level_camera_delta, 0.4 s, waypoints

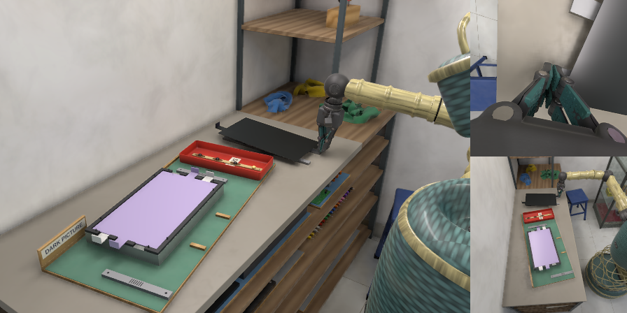R 335 707 1473, -8 100 5, -82 -9 57, 2. Camera 741, 1 46 89, 100 -1 0

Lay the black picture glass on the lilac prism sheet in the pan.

R494465495503501506498
